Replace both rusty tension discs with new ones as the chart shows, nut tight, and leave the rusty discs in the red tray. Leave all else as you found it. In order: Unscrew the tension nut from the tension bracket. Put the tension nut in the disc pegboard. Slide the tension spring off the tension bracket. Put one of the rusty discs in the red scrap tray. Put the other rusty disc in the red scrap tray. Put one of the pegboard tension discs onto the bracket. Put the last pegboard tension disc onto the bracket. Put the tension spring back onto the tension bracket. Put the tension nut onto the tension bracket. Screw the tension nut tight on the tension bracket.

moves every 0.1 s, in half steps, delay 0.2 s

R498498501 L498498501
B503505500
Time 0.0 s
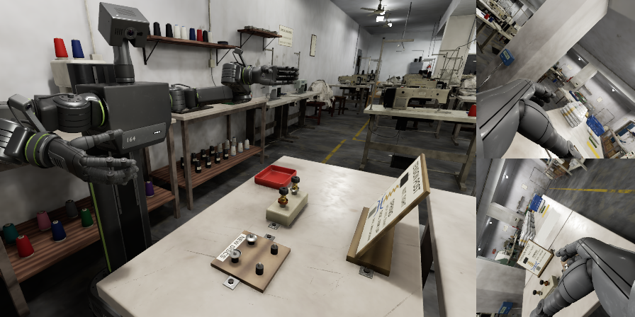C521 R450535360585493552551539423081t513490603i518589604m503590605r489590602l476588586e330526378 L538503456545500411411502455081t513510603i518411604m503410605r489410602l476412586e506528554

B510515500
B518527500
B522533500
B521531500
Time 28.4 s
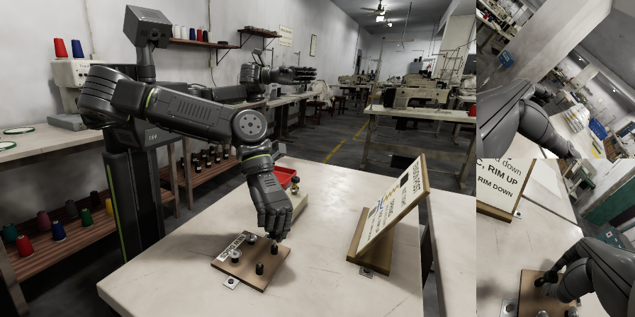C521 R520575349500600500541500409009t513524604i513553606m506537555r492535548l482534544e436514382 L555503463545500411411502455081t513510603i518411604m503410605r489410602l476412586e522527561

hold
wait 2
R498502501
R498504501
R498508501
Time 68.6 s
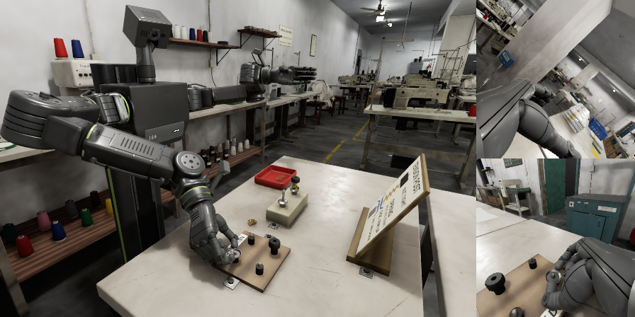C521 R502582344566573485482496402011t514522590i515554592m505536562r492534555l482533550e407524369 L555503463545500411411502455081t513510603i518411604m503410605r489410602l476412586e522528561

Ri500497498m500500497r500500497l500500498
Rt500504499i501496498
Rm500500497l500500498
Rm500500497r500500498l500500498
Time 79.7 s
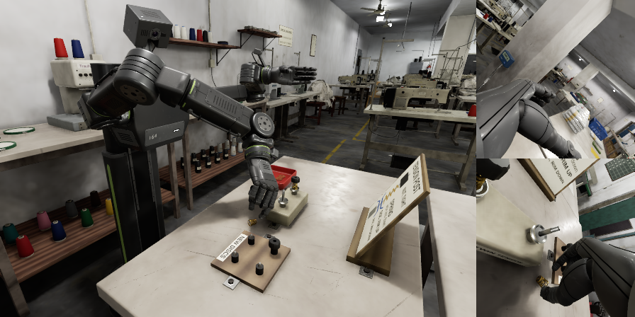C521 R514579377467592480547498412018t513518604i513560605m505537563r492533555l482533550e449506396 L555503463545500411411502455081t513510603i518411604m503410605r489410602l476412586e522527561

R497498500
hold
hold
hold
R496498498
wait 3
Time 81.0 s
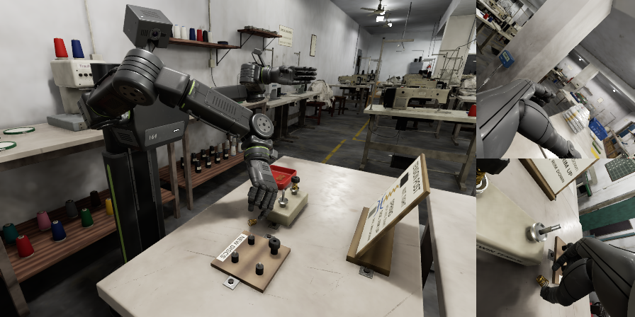C521 R513580376467592480547498412018t513518604i513560605m505537563r492533555l482533550e448506395 L555503463545500411411502455081t513510603i518411604m503410605r489410602l476412586e522527561

hold
R493510498
hold
hold
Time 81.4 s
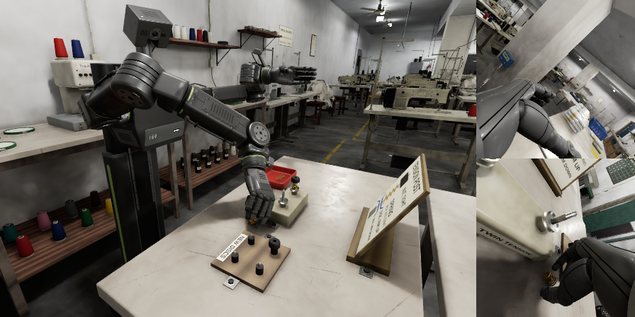C521 R512584376467592479549498413018t513518604i513560605m505537563r492533555l482533550e448508394 L555503463545500411411502455081t513510603i518411604m503410605r489410602l476412586e522527561

hold
Rt500502500i500498500
Rt500505500i500496500
Ri500496500
R497502497i500495500
Rt501504500i500495500
Rt501504500i500495500
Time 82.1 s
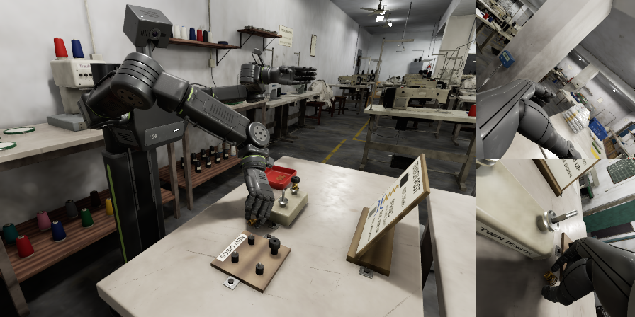C521 R512584376467592479549498413014t511521604i513557605m505537563r492533555l482533550e448508394 L555503464545500411411502455081t513510603i518411604m503410605r489410602l476412586e522527561

R497502500t501504500i500495500
Rt501505500i500495500
Ri501494500
Rt501505500i501493500
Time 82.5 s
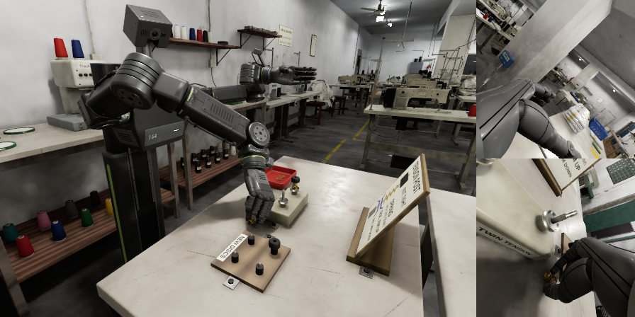C521 R512584375467592479549498413008t511524604i513553606m505537563r492533555l482533550e448508394 L555503463545500411411502455081t513510603i518411604m503410605r489410602l476412586e522527561

Rt501504500i501492499
Rt501501500i501494499
Rt501504499i502491497m500500498r500501499l500500499
Rm500500497r500500498l500500498
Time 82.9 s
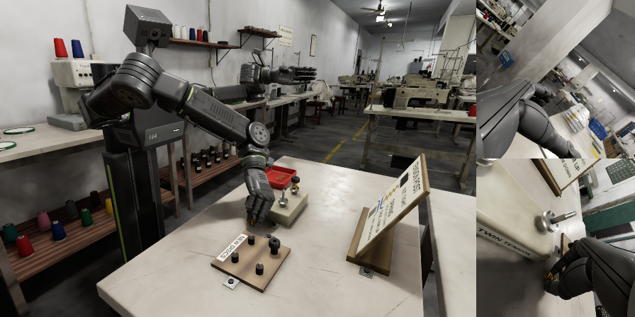C521 R512584375468592479549497413003t512528605i513551607m505537563r492533555l482533550e448508394 L555503463545500411411502455081t513510603i518411604m503410605r489410602l476412586e522527561

Rt501506498i502490497
Ri501491498m500500497r500500498l500500498
hold
hold
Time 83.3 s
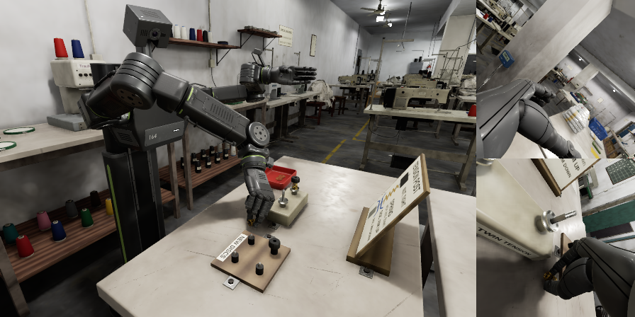C521 R512584375468592479549497413003t512528605i513549606m505537560r492533554l482533548e448508394 L555503463545500411411502455081t513510603i518411604m503410605r489410602l476412586e522527561

Rm500500499r500501498l500501499
hold
hold
R497494500
R497484500
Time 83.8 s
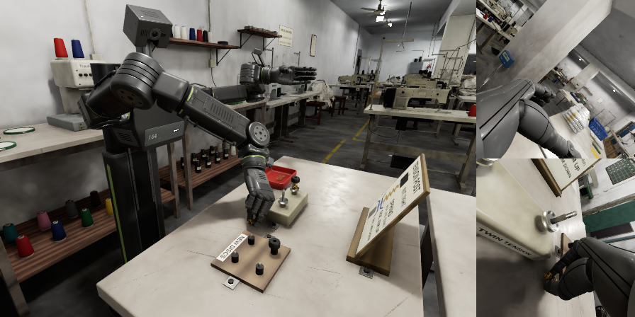C521 R512584375468592479549497413003t512528604i513549607m506537558r492534551l482534547e448508394 L555503463545500411411502455081t513510603i518411604m503410605r489410602l476412586e522527561

R497476500
R496474501
R496482501
hold
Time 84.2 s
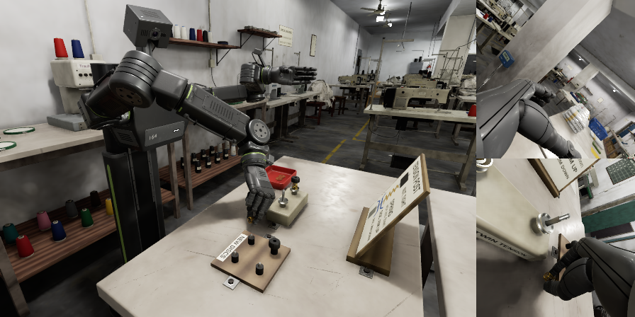C521 R512582375467592479549498413003t512527604i513548607m506537558r492535551l482534547e447507394 L555503463545500411411502455081t513510603i518411604m503410605r489410602l476412586e522527561

hold
hold
R497490500502500499500
R497480500503498495500
R499470498510498484500
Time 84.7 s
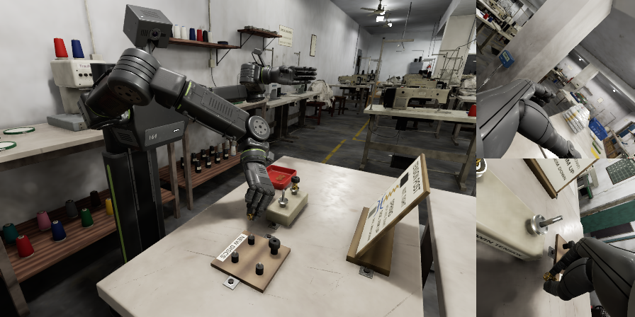C521 R512580375467592479549498413003t512527604i513548607m506537558r492535551l482534547e447506394 L555503463545500411411502455081t513510603i518411604m503410605r489410602l476412586e522527561

R500468500516498473500
R500468500522498465500
R501470502524496461500
R503472500524496461500
